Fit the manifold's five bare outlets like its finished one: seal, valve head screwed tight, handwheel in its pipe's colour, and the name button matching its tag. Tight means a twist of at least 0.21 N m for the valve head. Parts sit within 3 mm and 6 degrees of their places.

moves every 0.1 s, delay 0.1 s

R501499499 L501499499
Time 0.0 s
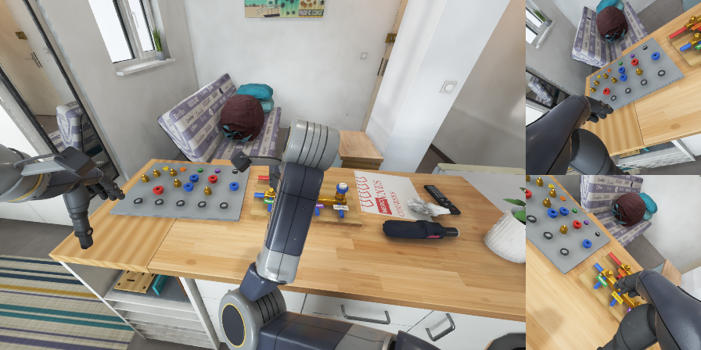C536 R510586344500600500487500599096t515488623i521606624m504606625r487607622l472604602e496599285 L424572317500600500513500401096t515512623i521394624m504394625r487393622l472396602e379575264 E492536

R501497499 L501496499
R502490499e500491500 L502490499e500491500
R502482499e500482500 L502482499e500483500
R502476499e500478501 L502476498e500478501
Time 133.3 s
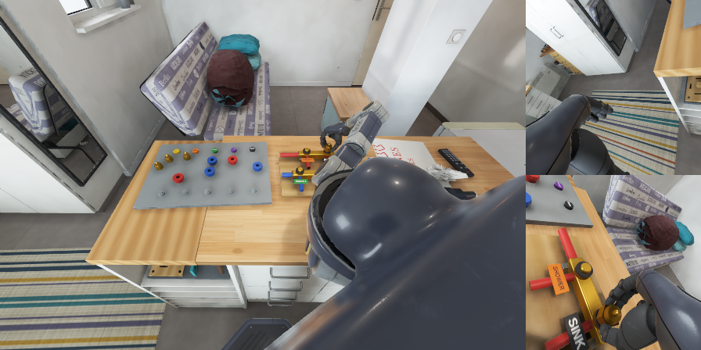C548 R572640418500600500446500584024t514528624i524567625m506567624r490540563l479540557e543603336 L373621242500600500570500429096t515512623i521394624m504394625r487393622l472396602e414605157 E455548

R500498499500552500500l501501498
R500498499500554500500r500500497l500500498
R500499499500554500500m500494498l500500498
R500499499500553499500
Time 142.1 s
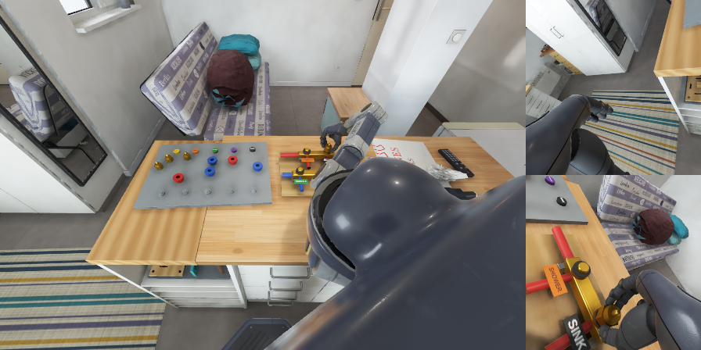C548 R572640418501600500437500578027t515526625i524569625m506568625r490540566l478539560e549598337 L373621242500600500570500429096t515512623i521394624m504394625r487393622l472396602e414605157 E455548

R499499499500511501500t501514496i499494499m500494498
R499499499500529500500t501511497i500497499m500496498r500500497l501500497e473525490
R499499499500545500500t502512497i500496499m500495498r500500497l501500497
R499499499500553500500t502514496i499495499m500494498
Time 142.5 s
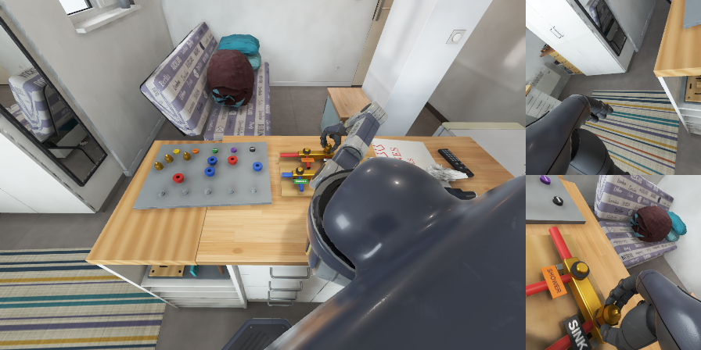C548 R572640418500600500462501592024t514528624i524567625m506567624r490540563l479539556e540607333 L373621242500600500570500429096t515512623i521394624m504394625r487393622l472396602e414605158 E455548

R499499499500555500500t502515496r500500497l500500498
R500499499501554500500t503516496i499493499m499493498r500501497l500500498
R500499500501553499500l500500498
R500499500500553499500m500492498r500501498l500501498
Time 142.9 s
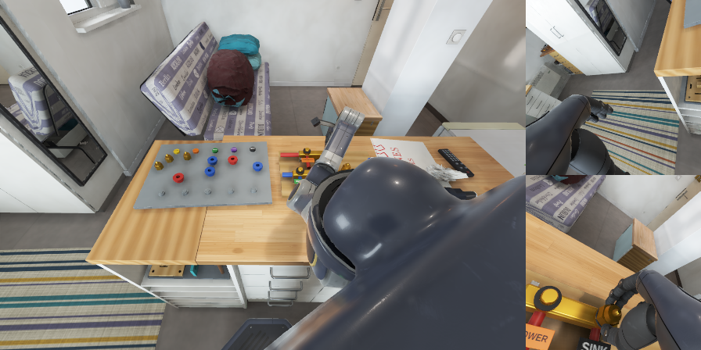C548 R572641417499600500541500591023t514529624i524567625m506567624r490540559l479539554e527614329 L373621242500600500570500429096t515512623i521394624m504394625r487393622l472396602e414605158 E455548

R501499500500553500500t503514496i499494498m500494498r500501498
R501499500500553500500t503512497l500501499
R501499500500553499500t503510498i499496499m500495499l500501499
R501498500500543499500m500496499r499501499
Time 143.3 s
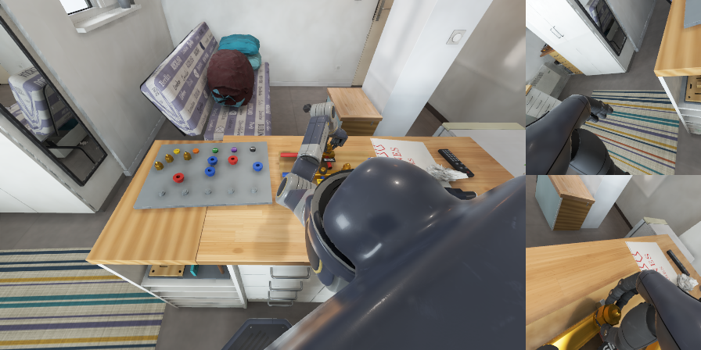C548 R572641418499600500594501535023t514529624i524567625m506566625r490542557l479541552e523604336 L373621242500600500570500429096t515512623i521394624m504394625r487393622l472396602e415605158 E455548

R502498499500527499500t503511497l500501499
R502498499500513499500t503510497r499501499
R502498499500505499500t503509498i499497499m500497499r500501499
Rt503508498
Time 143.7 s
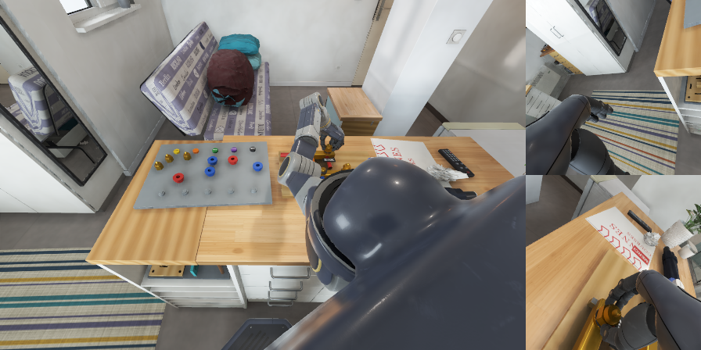C548 R572640417500600500600500500024t514528624i524567625m506566625r490542556l478542551e525597341 L373621242500600500570500429096t515512623i521394624m504394625r487393622l472396602e415605157 E455548

Rt503510498
Rm500496499
R502498499500497500500t501505499i500498500m500498500
R502498499500491500500t500499500i500501500m500501500
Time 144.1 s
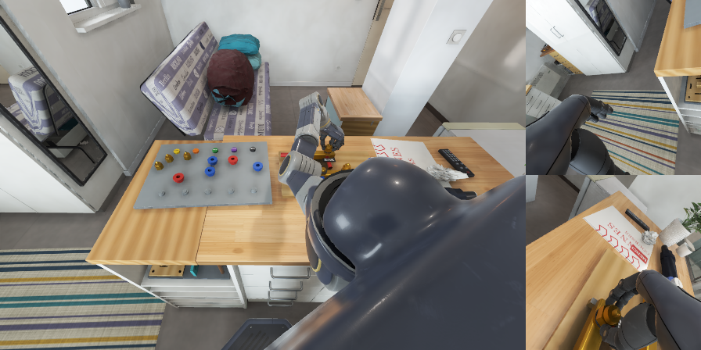C548 R572640417500600500600500500024t515528624i523567625m506566625r490543556l478542551e525598341 L373621242500600500570500429096t515512623i521394624m504394625r487393622l472396602e415605157 E455548

R501499499500476500500t500499500i500502500m500502500
R501499499500459501500t500498500i500503500m500504500
R501500499500449501500t500497500i500504500m500504500
R501499499501447500500i500501500e510525478
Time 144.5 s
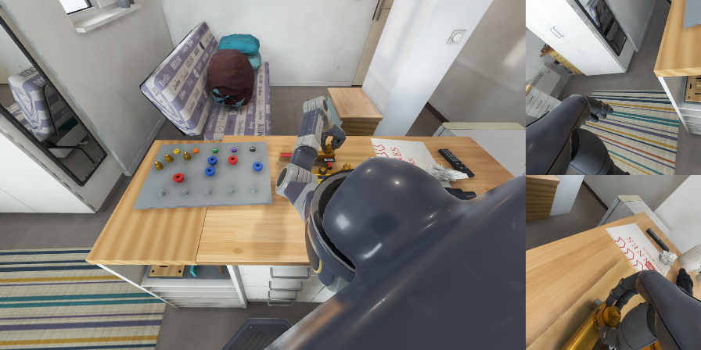C548 R572640418499600499589501545029t515525625i524569625m506569625r490543556l478542551e524609332 L373621242500600500570500429096t515512623i521394624m504394625r487393622l472396602e414605157 E455548

R500499498501448500500
R500500499500448500500t500498500i500500501m500501500r500498504l500499503
R501500499500447500500i500501500r500499504
R500500499501446501500r500498507l501498506
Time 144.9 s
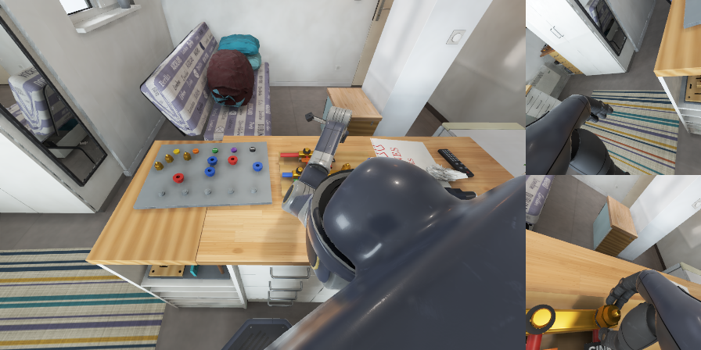C548 R572640418501600499530501595034t515522625i524571625m506571625r490542558l478541552e532613329 L373621242500600500570500429096t515512623i521394624m504394625r487393622l472396602e414605158 E455548

R500500500501446502500t500506500i500495500m500495500r500499508l501498507
R501499500500445501500i500496500r500499506
R501498499500453501500i500496500m500495500
R500498498500469501500t500504499i500499500m500499500
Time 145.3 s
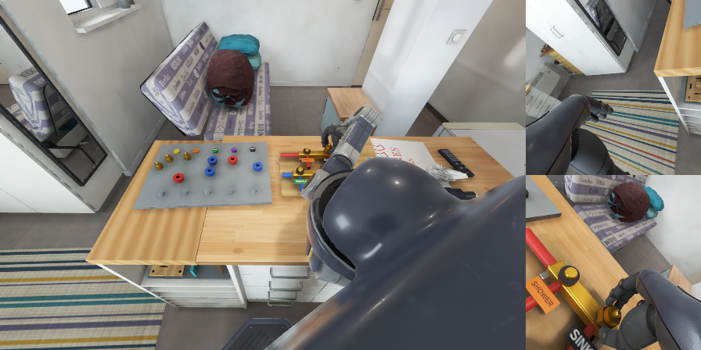C548 R572641418501600500451501587027t515526625i524567625m506567625r490540566l479539560e547602336 L373621242500600500570500429096t515512623i521394624m504394625r487393622l472396602e414605157 E455548

R499498498500487501500t501510497i500496499m500497498r500500498l500501498
R499499498500502501500t501516495i499493498m500494497r500500497l501500497
R499499498500518501500t501514496l501500497
R499499499500536500500t502514496i499493498r500500497l501501497
